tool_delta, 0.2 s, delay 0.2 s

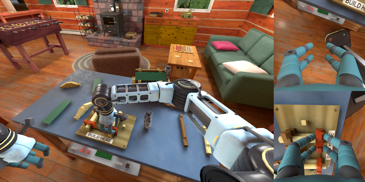R -127 505 286, 0 100 -1, -26 -2 -97, 16, tips 19 -15 130, 19 17 131, -19 16 131, -19 -16 130. L -351 432 123, 0 100 0, 100 0 2, 31, tips 18 24 131, 19 -23 131, -19 -24 131, -19 24 131. Base. Head -23 42. Camera 571, 0 67 74, 100 0 0

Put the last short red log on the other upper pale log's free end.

R500500509500500500486t500503499i500497499m500497499r500503498 L500500500500500500501t500500500i500500500m500500500r500501500 B500500500
